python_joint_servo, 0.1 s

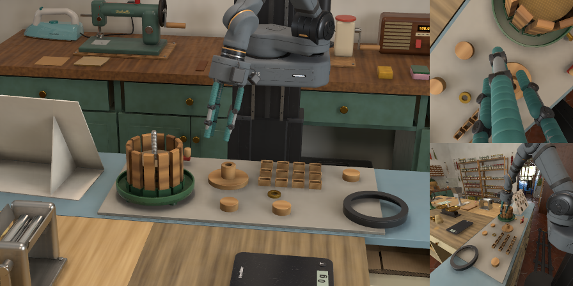R joints -62 94 30 108 -7 26 -33, 521 -105 177, 28 -18 -94, -12 -98 15, 46. Torso joints 854. Camera 2239 97 894, -91 -11 -40, -12 99 1
arm.servo_j([-1.082, 1.642, 0.523, 1.877, -0.122, 0.462, -0.571])
arm.gripper.move(0.046)
torso.move(0.854)

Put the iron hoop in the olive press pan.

arm.servo_j([-1.141, 1.562, 0.573, 1.820, -0.224, 0.564, -0.360])
